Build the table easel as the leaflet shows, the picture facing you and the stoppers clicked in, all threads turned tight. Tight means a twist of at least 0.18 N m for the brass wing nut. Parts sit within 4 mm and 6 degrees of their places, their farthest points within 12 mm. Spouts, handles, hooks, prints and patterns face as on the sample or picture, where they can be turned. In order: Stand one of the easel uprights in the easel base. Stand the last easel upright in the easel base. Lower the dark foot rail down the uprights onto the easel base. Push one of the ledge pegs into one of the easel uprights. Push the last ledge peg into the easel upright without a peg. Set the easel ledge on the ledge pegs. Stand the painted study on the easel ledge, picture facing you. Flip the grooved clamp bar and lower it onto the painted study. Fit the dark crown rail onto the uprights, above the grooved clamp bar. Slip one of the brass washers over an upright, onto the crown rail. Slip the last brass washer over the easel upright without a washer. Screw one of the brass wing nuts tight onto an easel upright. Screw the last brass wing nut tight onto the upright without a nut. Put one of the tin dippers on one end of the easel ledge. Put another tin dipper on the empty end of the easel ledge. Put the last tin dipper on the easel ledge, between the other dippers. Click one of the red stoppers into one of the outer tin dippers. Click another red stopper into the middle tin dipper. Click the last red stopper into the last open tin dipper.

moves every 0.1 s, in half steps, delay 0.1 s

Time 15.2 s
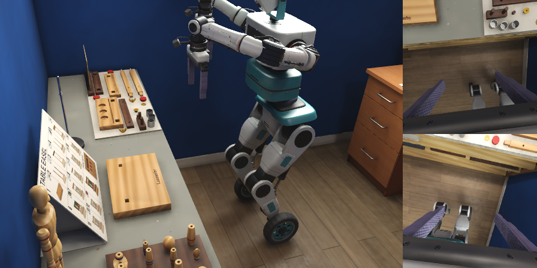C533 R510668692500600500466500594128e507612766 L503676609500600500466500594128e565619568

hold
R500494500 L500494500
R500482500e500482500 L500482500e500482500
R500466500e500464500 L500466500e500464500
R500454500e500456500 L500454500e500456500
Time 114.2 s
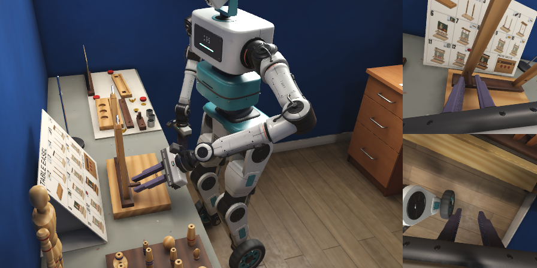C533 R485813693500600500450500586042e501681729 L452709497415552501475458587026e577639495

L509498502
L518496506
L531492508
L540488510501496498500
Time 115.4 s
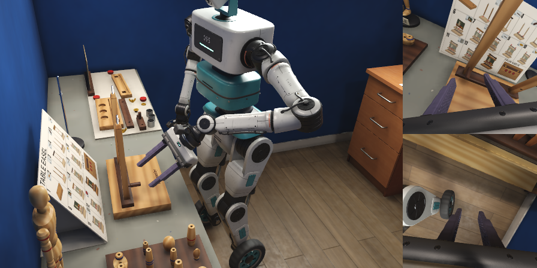C533 R485813693500600500450500586042e501681729 L461700500427566483444457571071e582639496

L482498501510470483500
L479500502509468482500
L479502505509468482500
L478504506510470483500
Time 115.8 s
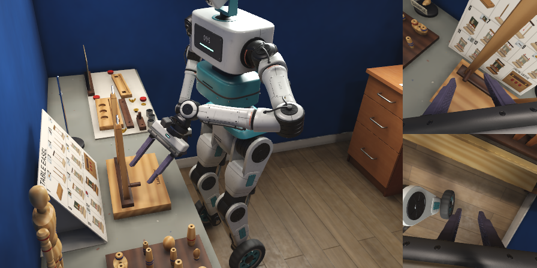C533 R485813693500600500450500586042e501681729 L457699500442577473424461552071e567643495

L479504505510470483500
L479504505509470482500
L478504506510470480500
L480502507510470483500
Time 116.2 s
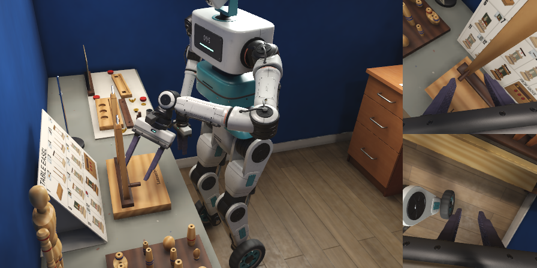C533 R485813693500600500450500586042e501681729 L452700501460586468410469529071e549645497

L481504506510470483500
L484508505510470483500
L488512506510470483500
L495518506509470482500
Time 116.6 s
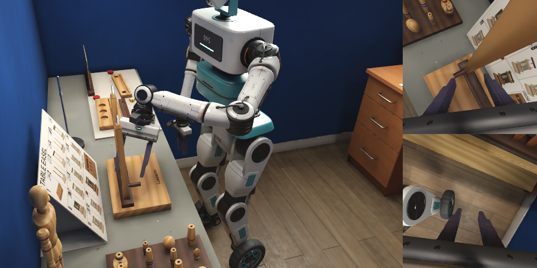C533 R485813693500600500450500586042e501681729 L447701503480593469402481504071e532645502

L500524503507470483500
L504528498505472484500
L508524489498478486500
L509518482488484489500
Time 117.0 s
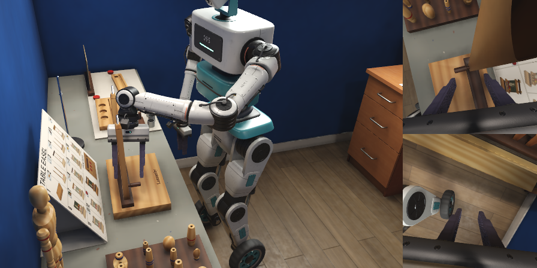C533 R485813693500600500450500586042e501681729 L447706503500596473402495481071e521645508

L509512474480490490500
L507506470478496493500
L505502476484500495500
L505500484488500496460
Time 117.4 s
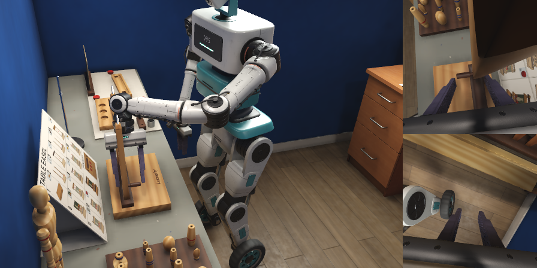C533 R485813693500600500450500586042e501681729 L449709498510592462404500473071e516646512

L500500493494500498460
L497500498497500500460
hold
L493500500502502501460
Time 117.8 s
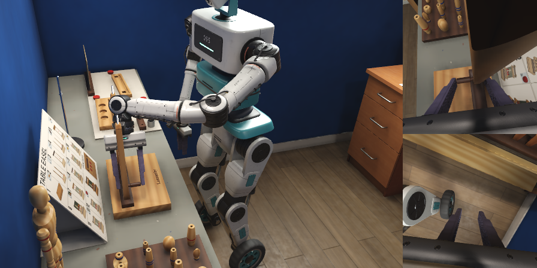C533 R485813693500600500450500586042e501681729 L450709496513589457404500472058e515645512

L496500499502502501490
L497500500499500502490
L497500500499500502490
hold
